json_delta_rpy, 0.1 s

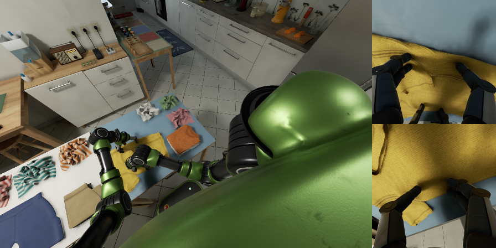R 394 84 838, 1 0 -100, -45 -89 0, 51, tips 0 -34 146, 12 33 147, -12 33 147. L 572 91 840, 0 0 -100, 0 -100 0, 88, tips 0 53 146, 12 -52 147, -12 -52 147. Base. Camera 88 -40 1637, 43 -30 -85, -58 -82 0

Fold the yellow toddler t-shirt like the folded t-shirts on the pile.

{"left": {"grip": 0.69, "thumb": {"thumb_x": 0.0, "thumb_y": -1.2, "thumb_z": 0.0}}}
